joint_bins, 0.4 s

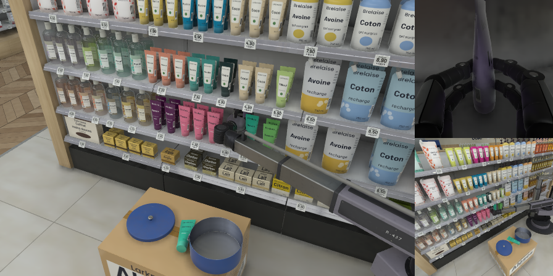R joints 66 208 208 94 78 -1, 207 -962 539, -82 -57 -7, -58 82 0, 14, tips 18 -14 146, 18 16 146, -18 20 146, -18 -19 146. Torso joints 227. Camera 916 318 1353, -30 -78 -55, -93 36 0

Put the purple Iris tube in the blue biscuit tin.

118 123 123 128 130 128 0 128 128 128 128 128 128 128 128 128 128 128 128 128
